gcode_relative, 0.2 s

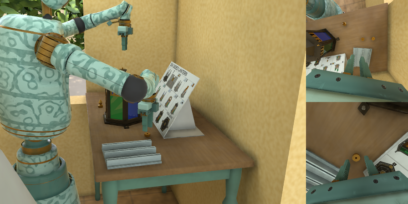R 453 -194 827, 0 1 -100, 72 69 0, 44. L 516 318 1101, -1 0 -100, 56 83 0, 17. Base. Camera -42 -1388 1336, 38 88 -29, 92 -39 2

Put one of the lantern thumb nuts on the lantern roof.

T1 G91 G1 X-0.1 Y-2.0 Z-13.4 A0.0 B0.0 C-1.0 S44.0
